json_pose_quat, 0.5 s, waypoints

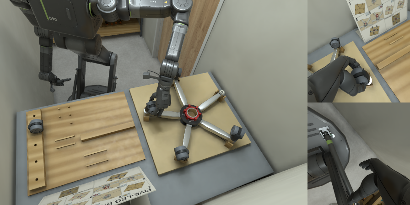R -42 -210 488, -65 53 -54, 3 -69 -72, 96, tips 15 -12 123, 21 106 124, 4 106 125, -12 107 122, -28 104 102. L 315 511 969, -11 -35 -93, -87 -41 26, 44, tips 14 -17 124, 23 -76 125, 5 -76 125, -10 -43 56, -22 -42 51. Base. Camera 817 523 1776, -55 -1 -84, -18 98 11
{"right": {"position": [-0.042, -0.210, 0.488], "rotation": [0.364, -0.864, -0.151, 0.313], "gripper": 0.096, "thumb": [0.015, -0.012, 0.123], "index": [0.021, 0.106, 0.124], "middle": [0.004, 0.106, 0.125], "ring": [-0.012, 0.107, 0.122], "little": [-0.028, 0.104, 0.102]}, "left": {"position": [0.315, 0.511, 0.969], "rotation": [0.182, 0.839, -0.510, 0.045], "gripper": 0.044, "thumb": [0.014, -0.017, 0.124], "index": [0.023, -0.076, 0.125], "middle": [0.005, -0.076, 0.125], "ring": [-0.010, -0.043, 0.056], "little": [-0.022, -0.042, 0.051]}, "base": [0.000, 0.000, 0.000]}

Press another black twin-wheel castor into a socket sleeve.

{"right": {"ring": [-0.013, 0.107, 0.122]}, "left": {"position": [0.303, 0.506, 0.968], "rotation": [0.076, 0.840, -0.525, 0.109], "gripper": 0.029, "thumb": [0.018, -0.053, 0.113], "index": [0.022, -0.057, 0.120], "middle": [0.005, -0.058, 0.120], "little": [-0.021, -0.041, 0.051]}}
